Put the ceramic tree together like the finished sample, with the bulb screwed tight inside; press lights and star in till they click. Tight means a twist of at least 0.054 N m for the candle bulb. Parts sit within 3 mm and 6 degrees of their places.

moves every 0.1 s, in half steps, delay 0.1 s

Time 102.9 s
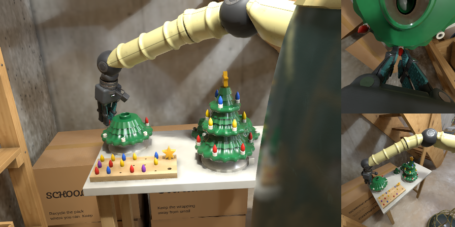C521 R433601506477595521433500426012e545508436

hold
R499494502
R500484500
R501470498
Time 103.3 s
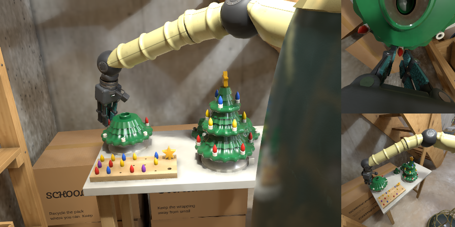C521 R433601506477595521433500426019e546509436

R498446493
R494428485500496500500
R487438456500490500500e512454496
R481460424500484500500e514454496
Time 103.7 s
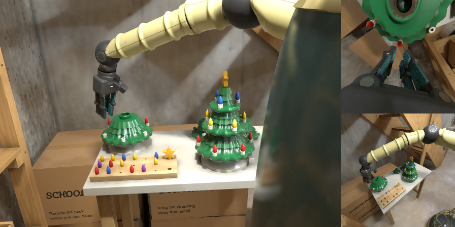C521 R433590505477595521433500425019e547502435

R473484396500478500500e511454491
R472498379498474499500e508458490
R483514372498474499500e509464492
R495528372498472499500e515468494
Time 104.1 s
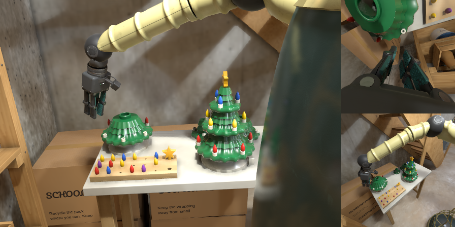C521 R427585484474595517445500416019e550492433

R513542378498472499500e519478500
R525552384498474499500e520482502
R531556392498478499500e516486501
R531556405498480499500e510492501
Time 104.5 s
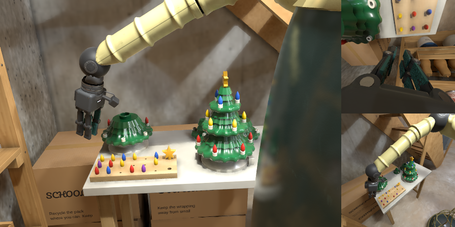C521 R429593457471595512463500407019e553485432

R523552430498484499500e503502503
R514544458498490499500e497510503
R506532481e497512503
R502518494e497510503
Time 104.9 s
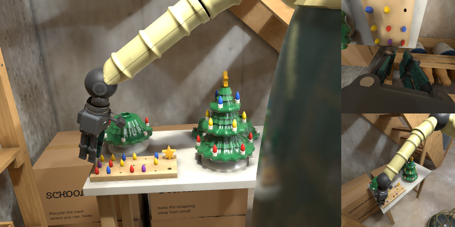C521 R434604442470595508474500403019e553484432

R500506500500500500500e499506502
hold
R500502500
hold
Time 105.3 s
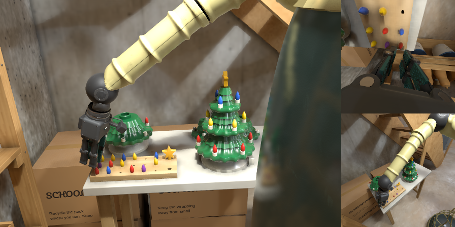C521 R434606441470595508474500403019e553486432

hold
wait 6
R497514501
R496528501
R496534501
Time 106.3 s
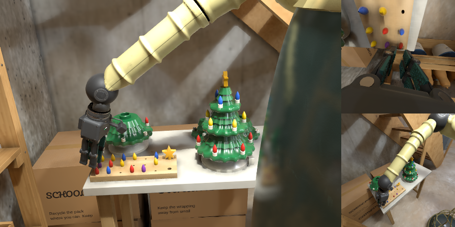C521 R434608441470595508474500403019e552487432

R497530501
R500520500
R501512498500500500480
hold
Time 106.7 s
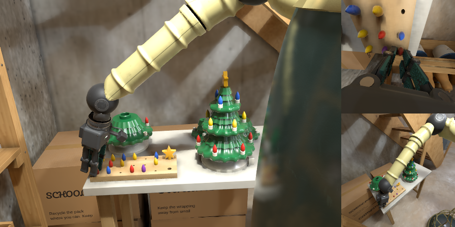C521 R434614442470595508474500403019e550490432

hold
hold
R500500500
R500488500e506496502
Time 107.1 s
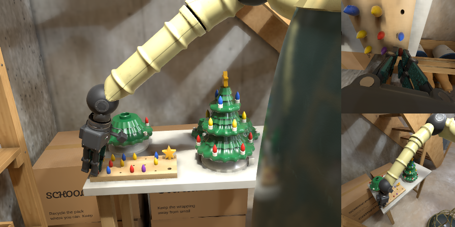C521 R434614441470595508474500403011e550490432

R499468502e512488502
R499436504500498500500e521474501
R498414512500494500500e533470502
R498416544500482500500e544498519
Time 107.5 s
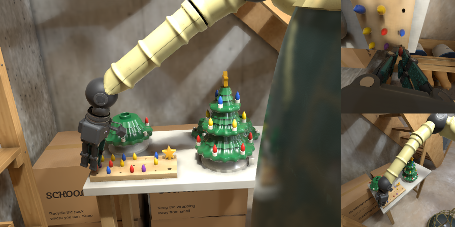C521 R434607442470595508475500403011e552487432

R498432577501470498500e548536534
R496452610498458499500e543570543
R495470625500452500500e524586537
R495486625500452500500e500592527
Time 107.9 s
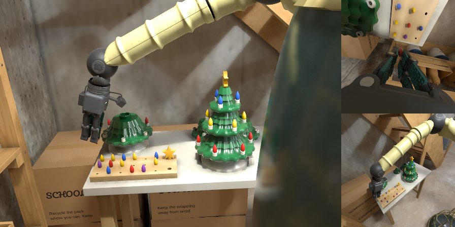C521 R433592457470595501496500400011e561492438

R495502612502456501500e482586515
R496520577502470501500
R498534544502484501500
R499528516502492501500
